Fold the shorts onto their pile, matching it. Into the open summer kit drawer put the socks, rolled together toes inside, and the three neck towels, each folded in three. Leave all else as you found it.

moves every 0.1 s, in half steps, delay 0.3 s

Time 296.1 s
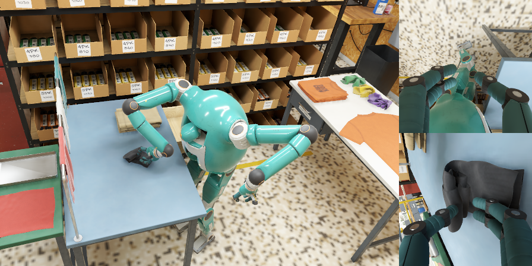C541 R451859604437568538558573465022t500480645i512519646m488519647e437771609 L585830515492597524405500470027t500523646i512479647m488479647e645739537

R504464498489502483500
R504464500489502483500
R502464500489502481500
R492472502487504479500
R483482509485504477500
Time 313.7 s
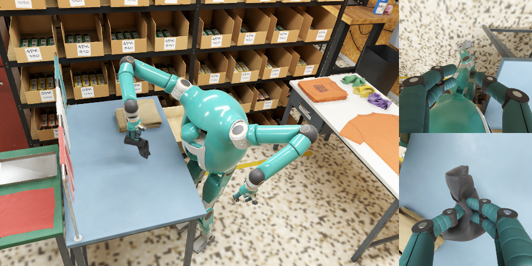C541 R445818599508599511441514421001t500491644i512509645m488510646e427743664 L585830515492597524405500470027t500523646i512479647m488479647e645739537

R507496486500530500500
R504498492500520500500
R502498498
hold
R500500500
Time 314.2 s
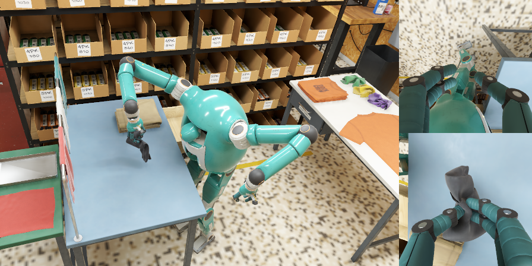C541 R447817595511599508420514441001t500491644i512509645m488510646e427742662 L585830515492597524405500470027t500523646i512479647m488479647e645739537

hold
hold
hold
hold
hold
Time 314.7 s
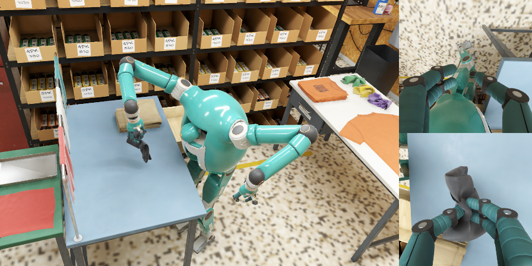C541 R448817595512599508420514442001t500491644i512509645m488510646e427742662 L585830515492597524405500470027t500523646i512479647m488479647e645739537

hold
hold
hold
hold
hold
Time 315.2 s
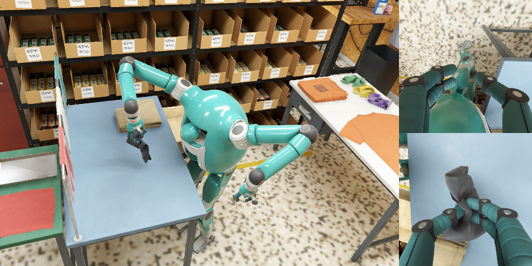C541 R448817595512599508420514442001t500491644i512509645m488510646e427742662 L585830515492597524405500470027t500523646i512479647m488479647e645739537

hold
hold
hold
R500496500
R500476500
R500452500e510476505
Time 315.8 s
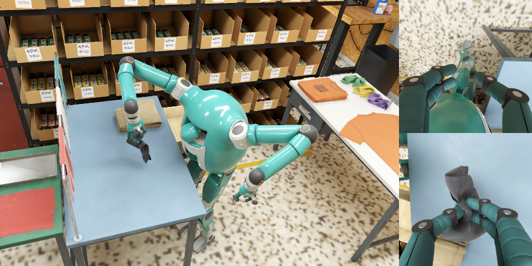C541 R448817595512599508420514442001t500491644i512509645m488510646e427742662 L585830515492597524405500470027t500523646i512479647m488479647e645739537

R500442500
R500442500
R500442498
R500446500
R500466500
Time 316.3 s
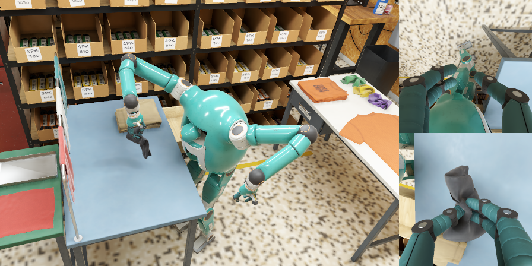C541 R448805595511599508420514442001t500491644i512508645m488510646e429738663 L585830515492597524405500470027t500523646i512479647m488479647e645739538

hold
hold
hold
hold
hold
hold
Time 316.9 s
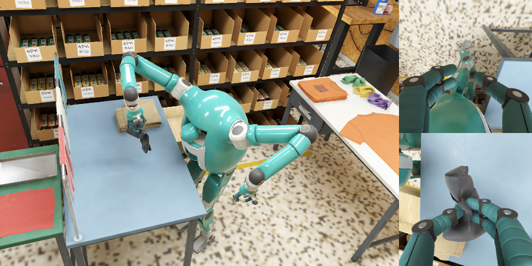C541 R448798595512599508420514442001t500491644i512508645m488510646e430736664 L585830515492597524405500470027t500523646i512479647m488479647e645739538

B500500496
B499499490
B499499484
B499498478
B498498471
B498498465
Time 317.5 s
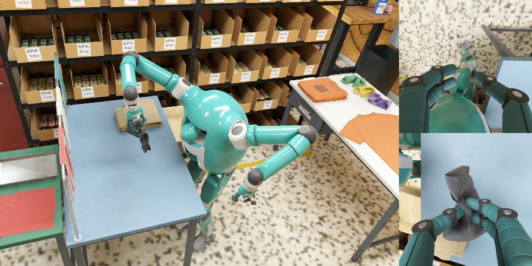C541 R447798598512599508418514444001t500491644i512508645m488510646e431736667 L583830514493597524404500472027t500523646i512479647m488479647e643739536

B498498459
B497497454
B497496448
B496496443
B496496438
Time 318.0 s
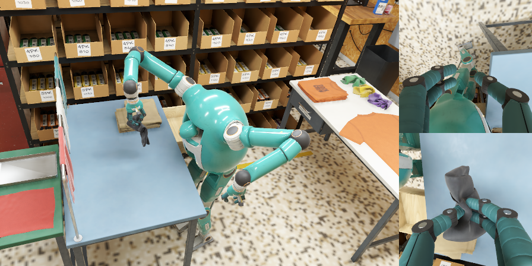C541 R445798613513599506411514456001t500491644i512508645m488510646e439736685 L568830512496597525401500486027t500523646i512479647m488479647e631739525

R500500500 B496496434
B496496431
B495495427
B495495423
B495495420
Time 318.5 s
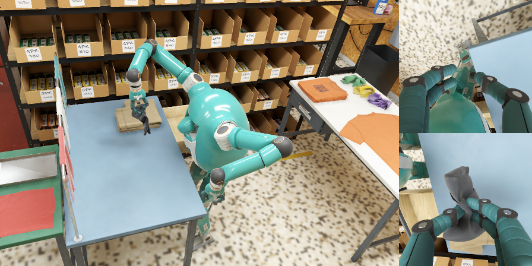C541 R447798641514599503403514478001t500491644i512508645m488510646e458736711 L542830514502597525400500510027t500523646i512479647m488479647e606739511

B495495419
B495494417
B495494416
B495495414
Rt500522487 B494495414
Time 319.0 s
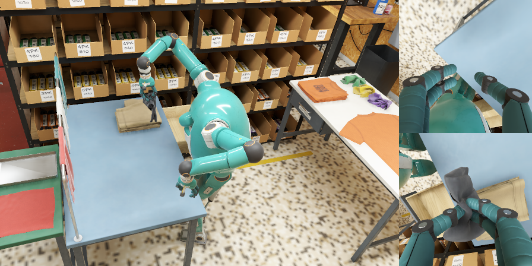C541 R458798674514599499401514508001t500491644i512508645m488510646e489736738 L512830524510597524408500539027t500523646i512479647m488479647e572739503

B494495415
B495494416
B495494417
B495495418
B495495420
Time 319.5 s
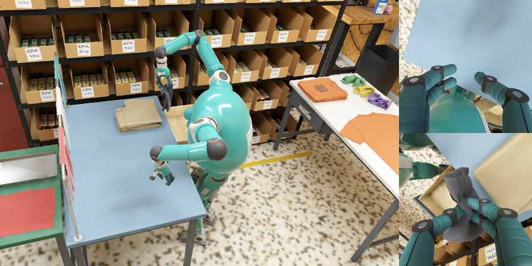C541 R481798703513599494409514538001t500491644i512508645m488510646e530736754 L484830544517597519425500566027t500523646i512479647m488479647e534739505

B495495423
B495495426
B496496430
B496496434
B496496438
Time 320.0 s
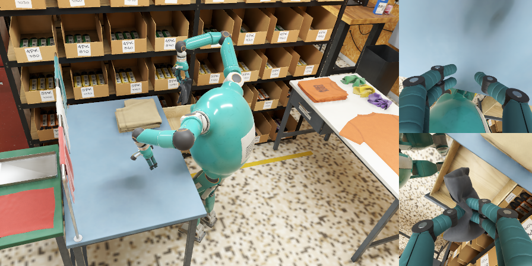C541 R508798723510599491424514564001t500491644i512508645m488510646e571736757 L465830570522597513447500585027t500523646i512479647m488479647e502739518

B496496442
B497496447
B497497453
B498497459
B498498464
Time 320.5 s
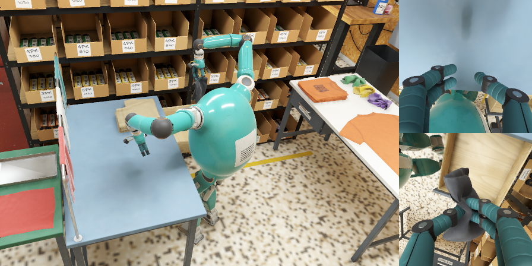C541 R533798732508599489441514579000t500492644i512508645m488510646e602736751 L456830593524597508468500595027t500523646i512479647m488479647e480739534

B498498470
B498499477
B499499483
B500499489
hold
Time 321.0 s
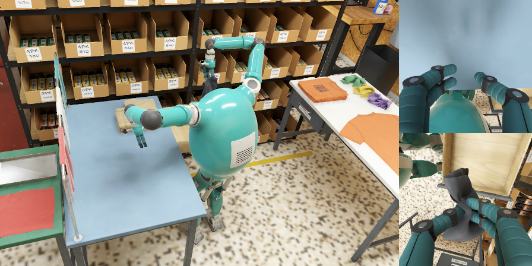C541 R547798735507599488450514586000t500492644i512508645m488510646e616736746 L454830606525597505480500598027t500523646i512479647m488479647e471739543

hold
hold
hold
hold
E509505
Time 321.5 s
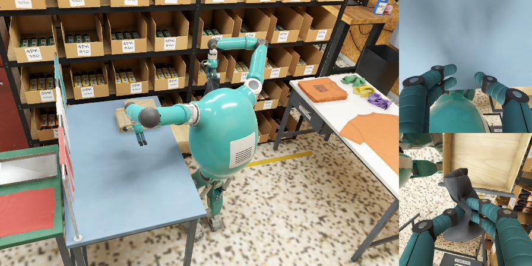C541 R550798735506599487453514587000t500492644i512508645m488510646e621736744 L453830609525597505482500598027t500523646i512479647m488479647e468739547

E533517
E565534
E593548
E606555
E597550
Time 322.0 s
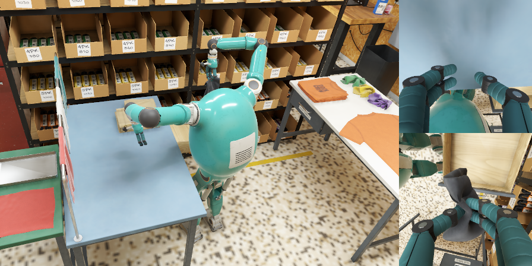C541 R550798735507599487453514587000t500492644i512508645m488510646e621736744 L453830609525597505482500598027t500523646i512479647m488479647e468739547

E568535
hold
hold
hold
hold
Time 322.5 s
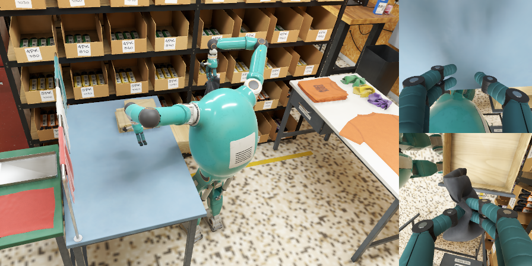C541 R550798735507599487453514587000t500492644i512508645m488510646e621736744 L453830609525597505482500598027t500523646i512479647m488479647e468739547

hold
hold
hold
hold
R487520495500502500500
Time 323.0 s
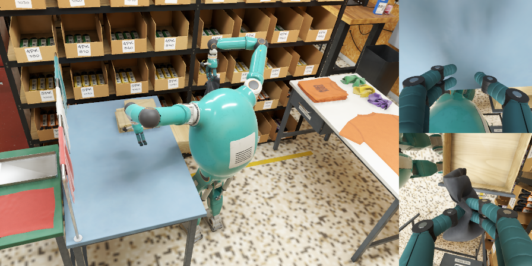C541 R550798735507599487453514587000t500492644i512508645m488510646e621736744 L453830609525597505482500598027t500523646i512479647m488479647e468739547

R474540489500504500500
R470548488500504500500
R470548488500504500500
R471548486500504500500
R471548486500504500500
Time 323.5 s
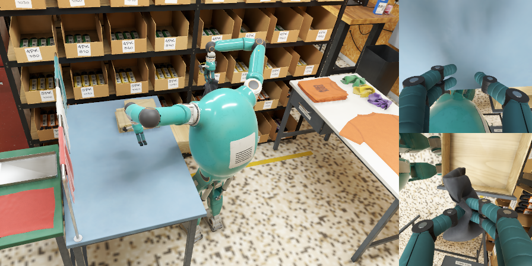C541 R546805734506599487454514588000t500492644i512508645m488510646e616738746 L453830609525597505482500598027t500523646i512479647m488479647e468739547

R470546488500504500500
R469548487500506500500e461510506
R469548487
R470546488502504501500
R472548489500506500500
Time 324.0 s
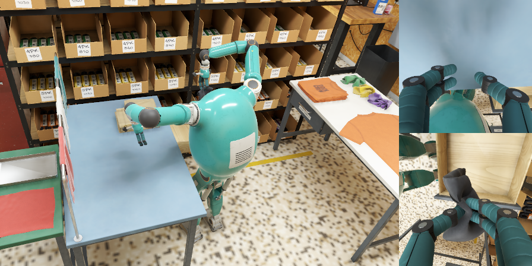C541 R537818730507599487458515590000t500492644i512508645m488510646e605742748 L453830609525597505482500598027t500523646i512479647m488479647e468739547

R472546489
R475548488499504502500
R479552489501504503500
R482554491502504501500
R484554491500504500500
